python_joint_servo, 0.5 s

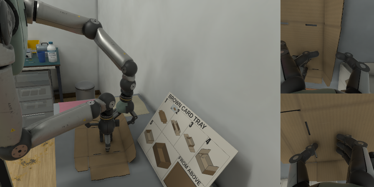R joints -5 2 -24 102 -1 -96 -54, 396 -82 20, 1 0 -100, 18 98 1, 51, tips 0 -35 145, 23 33 146, 0 34 146, -23 32 146. L joints 77 1 -116 66 -63 2 -32, 506 -1 53, -7 1 -100, 98 -17 -7, 41, tips 0 30 130, 23 -103 129, 0 -28 131, -23 -103 129. Torso joints 856. Base. Camera 202 -793 670, 39 80 -45, 91 -41 8
right.servo_j([-0.087, 0.034, -0.426, 1.780, -0.024, -1.680, -0.936])
right.gripper.move(0.051)
right.move_thumb(0.000, -0.035, 0.145)
right.move_index(0.023, 0.033, 0.146)
right.move_middle(0.000, 0.034, 0.146)
right.move_ring(-0.023, 0.032, 0.146)
left.servo_j([1.344, 0.014, -2.025, 1.148, -1.095, 0.031, -0.561])
left.gripper.move(0.041)
left.move_thumb(0.000, 0.030, 0.130)
left.move_index(0.023, -0.103, 0.129)
left.move_middle(0.000, -0.028, 0.131)
left.move_ring(-0.023, -0.103, 0.129)
torso.move(0.856)
base.move(0.000, 0.000, 0.000)

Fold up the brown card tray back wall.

right.servo_j([-0.090, 0.037, -0.424, 1.741, -0.022, -1.635, -0.932])
right.gripper.move(0.049)
right.move_thumb(0.000, -0.035, 0.146)
right.move_index(0.023, 0.042, 0.149)
right.move_middle(0.000, 0.033, 0.148)
right.move_ring(-0.023, 0.031, 0.147)
left.servo_j([1.288, -0.061, -2.069, 0.952, -1.059, 0.093, -0.651])
left.gripper.move(0.039)
left.move_thumb(0.000, 0.029, 0.129)
left.move_index(0.023, -0.102, 0.129)
left.move_middle(0.000, -0.028, 0.130)
left.move_ring(-0.023, -0.102, 0.129)
torso.move(0.855)
